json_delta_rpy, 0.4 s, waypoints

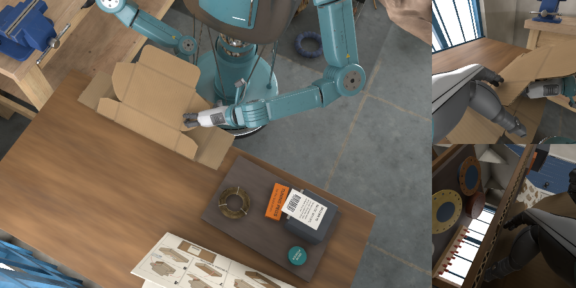R 448 -70 12, 82 -38 -43, 45 89 7, 96, tips 12 -11 122, 20 99 126, 4 106 126. L 427 72 102, -43 -49 -76, -80 60 7, 96, tips 15 12 123, 21 -106 124, 2 -108 125. Base. Camera 952 346 1252, -35 -15 -92, -46 89 3

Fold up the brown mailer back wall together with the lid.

{"right": {"position": {"x": -0.6, "y": -3.8, "z": -7.0}, "rotation": {"roll": -0.7, "pitch": 1.1, "yaw": -0.6}, "grip": 0.87, "thumb": {"thumb_x": 7.0, "thumb_y": 3.0, "thumb_z": 1.0}, "index": {"index_x": 5.0, "index_y": -8.0, "index_z": 2.0}, "middle": {"middle_x": 0.1, "middle_y": 0.2, "middle_z": 0.0}}, "left": {"position": {"x": 12.5, "y": 16.9, "z": 15.2}, "rotation": {"roll": 4.3, "pitch": -14.2, "yaw": 7.9}, "thumb": {"thumb_x": 0.1, "thumb_y": -0.2, "thumb_z": 0.5}, "index": {"index_x": 0.5, "index_y": 0.8, "index_z": 0.1}, "middle": {"middle_x": 1.0, "middle_y": 3.0, "middle_z": 1.0}}, "base": {"forward": -0.1, "left": 0.1, "turn_left": 0.0}}
